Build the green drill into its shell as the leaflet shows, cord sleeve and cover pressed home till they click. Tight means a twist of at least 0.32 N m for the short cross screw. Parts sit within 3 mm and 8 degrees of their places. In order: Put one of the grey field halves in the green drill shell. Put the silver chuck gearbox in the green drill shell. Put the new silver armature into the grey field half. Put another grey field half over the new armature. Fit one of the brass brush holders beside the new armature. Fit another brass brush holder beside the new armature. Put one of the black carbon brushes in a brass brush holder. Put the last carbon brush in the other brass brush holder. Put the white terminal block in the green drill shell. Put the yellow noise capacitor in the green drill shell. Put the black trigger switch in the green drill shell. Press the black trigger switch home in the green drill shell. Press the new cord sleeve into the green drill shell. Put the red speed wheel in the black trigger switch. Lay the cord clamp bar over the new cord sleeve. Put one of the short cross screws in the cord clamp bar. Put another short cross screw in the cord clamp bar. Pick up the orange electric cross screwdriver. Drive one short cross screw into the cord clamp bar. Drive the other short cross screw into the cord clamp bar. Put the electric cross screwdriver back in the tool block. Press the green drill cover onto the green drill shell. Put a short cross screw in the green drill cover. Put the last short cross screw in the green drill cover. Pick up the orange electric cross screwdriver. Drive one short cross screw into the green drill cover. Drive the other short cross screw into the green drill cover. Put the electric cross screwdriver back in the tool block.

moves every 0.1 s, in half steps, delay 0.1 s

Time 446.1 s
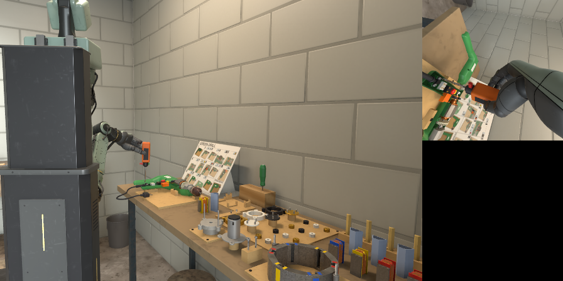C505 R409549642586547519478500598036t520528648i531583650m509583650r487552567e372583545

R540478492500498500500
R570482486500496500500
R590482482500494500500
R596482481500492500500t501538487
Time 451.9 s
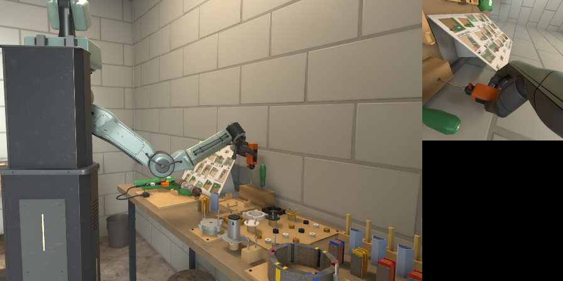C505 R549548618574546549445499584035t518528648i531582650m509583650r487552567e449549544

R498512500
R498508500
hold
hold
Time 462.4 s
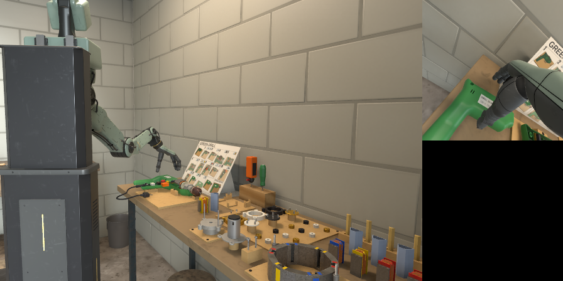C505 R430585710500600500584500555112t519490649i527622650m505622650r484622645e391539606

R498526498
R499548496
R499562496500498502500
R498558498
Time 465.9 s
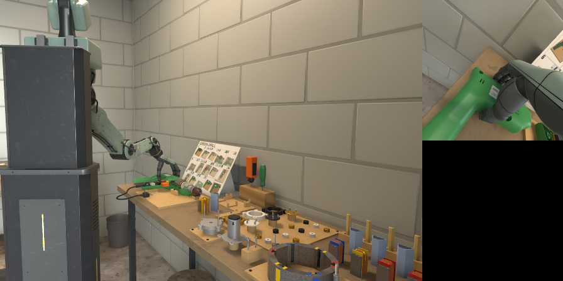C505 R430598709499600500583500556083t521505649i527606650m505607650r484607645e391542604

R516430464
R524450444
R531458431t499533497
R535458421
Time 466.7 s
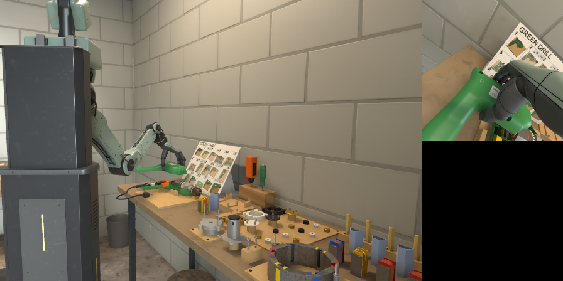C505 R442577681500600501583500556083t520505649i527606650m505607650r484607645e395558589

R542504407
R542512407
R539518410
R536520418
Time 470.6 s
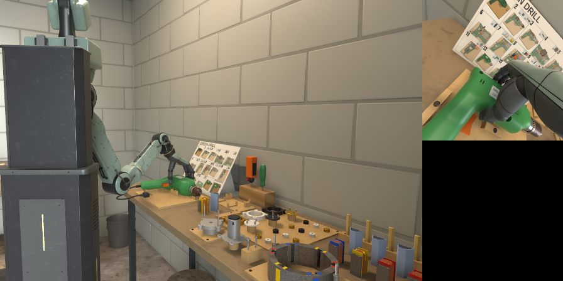C505 R456590650500600498582501557083t520504649i527606650m505607650r484606645e397574564

Rr500501500
R498502498t500501500i500501500m500501500r500501500
Rt500501500i500501500m500501500r500502500
Rt500496500i500505500m500505500r500505500
Rt499492500i500509500m500509500r500509500
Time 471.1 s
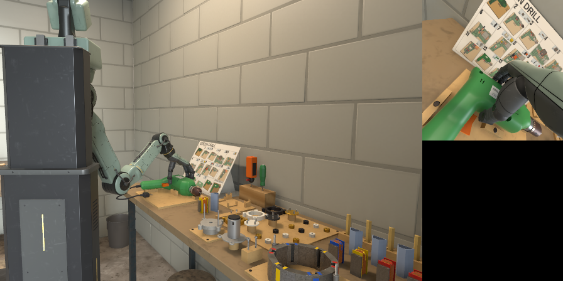C505 R456590649500600498582501557088t520502649i527608650m505609650r484608645e397574564

R500500500t499491500i500511500m500511500r500510500
Rt499492500i500509500m500510500r500509500
Rt500496500m500505500
Ri500501500m500501500r500503500
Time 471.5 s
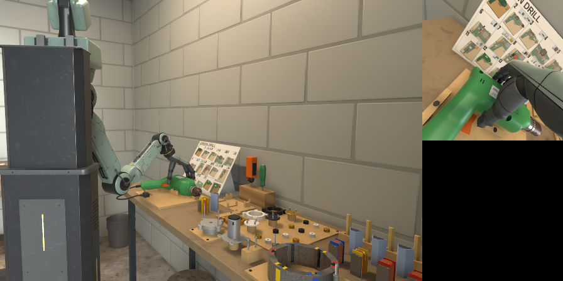C505 R456590649500600498583501556110t519492649i527621650m505620650r484619646e397574564

hold
hold
R500498500
R500486500
R500470500
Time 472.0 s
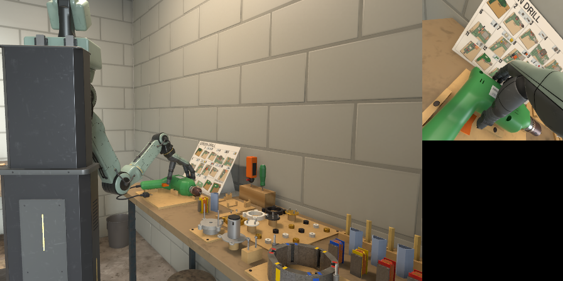C505 R456590649500600498583501556112t519490648i527622650m505622650r484622646e397574564

R503450496
R508438489
R522452472
R534474456
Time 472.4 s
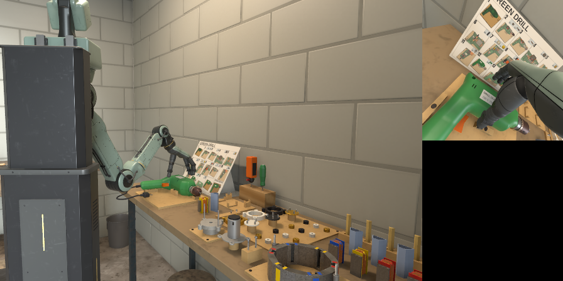C505 R458578648500600498583501556112t519490648i527622650m505622650r484622646e400571567

R532490456
R523496470
R511500486
hold
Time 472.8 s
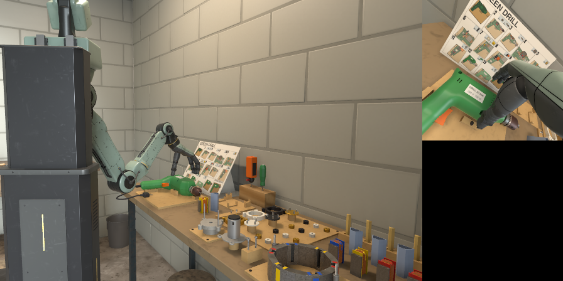C505 R464576640500600498583501556112t519490648i527622650m505622650r484622646e403572564

hold
hold
hold
Ri499501500m500492500r500498500
Rt500499500i497502500m500466492r500477499
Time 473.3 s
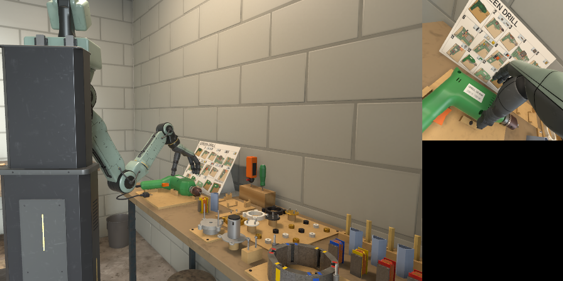C505 R464576639500600498583501556112t519490648i527622650m505621650r484622646e403572564

Rt500497499i494502499m501440467r501441481
Rt500497499i494502499m502444449r502433452
Ri497502499m500470456r503456438
Ri497503499m500492475
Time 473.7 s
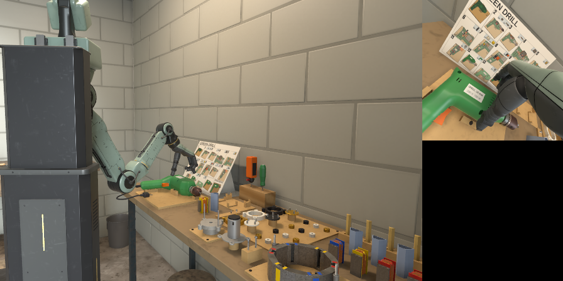C505 R464576640500600498583501556083t519488648i522623649m506557608r485554611e403572564

Rm501497492
Ri499500500m501499494r500500495
hold
hold
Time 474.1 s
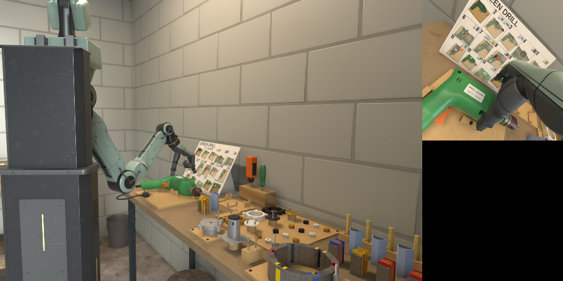C505 R464576640500600498583501556082t519487647i520624649m508553592r486549580e403572564

hold
R509502488498498498500t500506501i500498500
R520504472497496495500t500510501i500495501
R537506450495492495500t500512501i500492501
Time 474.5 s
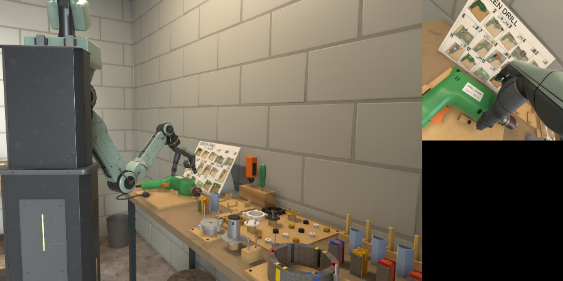C505 R465577638501600497582501557078t520491648i520623649m508553590r486549580e403572564

R551508431493486492500t500511500i500491501
R559510420492484490500t500510500i500490500
R562510419492486490500t500510500i500490500
R560510419492486490500t500509497i499490500
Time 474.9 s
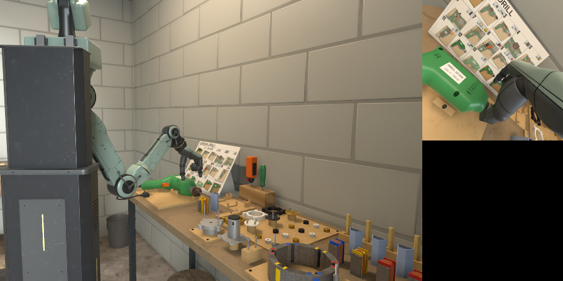C505 R477578622508599492576499565058t520505649i520611650m508553590r486549580e406574556

R560510419492484490500t500511489i499490495
R560510417492484490500t501511484i500489490
R560510417492484488500t502507486i502490485
R560510419492484488500t502506490i503491486
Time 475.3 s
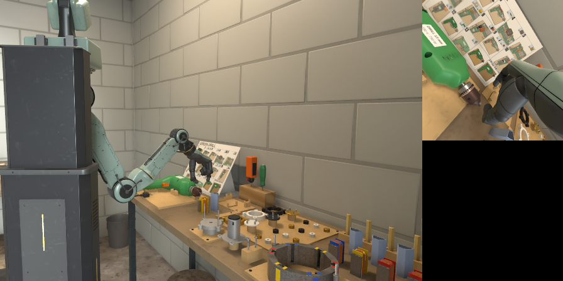C505 R491581604517598488567498574035t520520636i520595642m508553590r486549580e408576547

R560510419494486489500t501507495i502491491
R560512419494486489500t500509497i501491496
R560512417494484489500t500509499i501491499
R560510417495484487500i500495500
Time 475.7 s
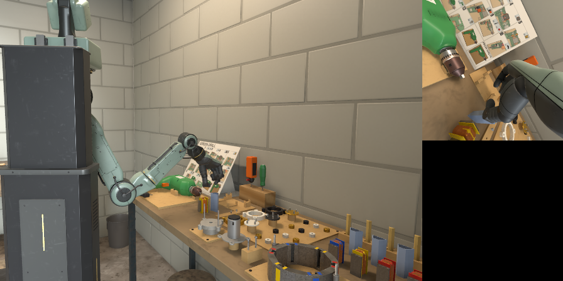C505 R505583585527595486557496582021t522528629i523583631m508553590r486549580e411577539

R560510419495484487500i501495500
R558510420494484489500t500503500i500499500
R554508426494486489500t500502498i501493497m500500498r500500499
R542506443496490491500t500497500i500499500m500499500r501500500
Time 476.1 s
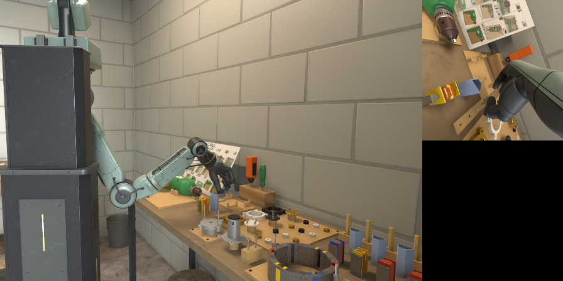C505 R519585567537592487546494589012t522534629i523578630m508553590r486549580e415576531

R526504465497494493500t500500501i500499501
R512502484t500501500i500499500
Rt501513495i502488494m500500497r499500498
R500500500t500501500i500500501m500501500r499500500
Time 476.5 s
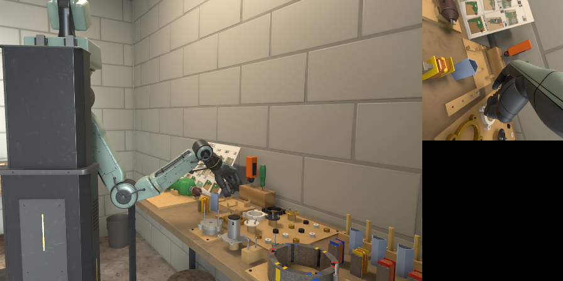C505 R524586561541590487542494591009t522535628i524575630m508552590r487549580e418576528

Rt501501500i500500501m500501500
Rt500496503i499507503
R498500500
hold
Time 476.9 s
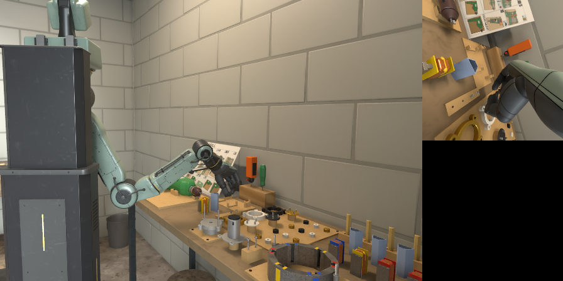C505 R524586560541590487542494591007t523537628i524575630m508553589r486549579e418576528

hold
hold
R500512500
R500528502502500500500
R500546502
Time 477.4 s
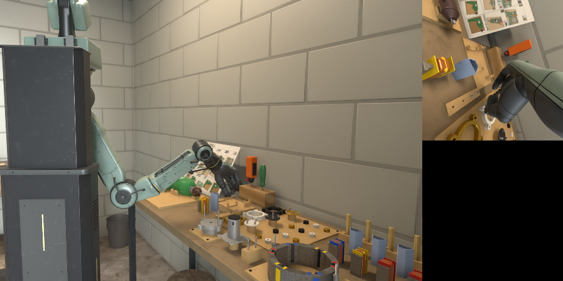C505 R524587560541590487542494591009t523537629i524576630m508553589r486549579e417576528

R500560502
R500558500
R500544500
R500530500
